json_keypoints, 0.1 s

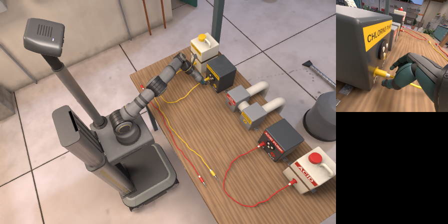R 630 80 913, 55 -6 -83, -12 -99 0, 22, tips 13 15 105, 13 64 105, 5 36 61. Base. Camera 97 -662 2106, 16 48 -86, 87 -48 -10
{"arm": {"points": [563.7, 87.1, 1013.2, 632.3, 100.6, 913.4, 627.4, 58.7, 913.3], "thumb": [12.8, 15.3, 104.6], "index": [12.6, 63.6, 104.9], "middle": [5.1, 36.5, 61.0]}, "base": [0.0, 0.0, 0.000]}

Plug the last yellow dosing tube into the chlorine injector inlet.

{"arm": {"points": [563.4, 87.5, 1013.4, 632.1, 101.0, 913.6, 627.2, 59.0, 913.6], "thumb": [12.5, 14.6, 104.3], "index": [12.7, 64.4, 105.1], "middle": [5.1, 36.2, 62.7]}, "base": [0.1, 0.0, 0.000]}
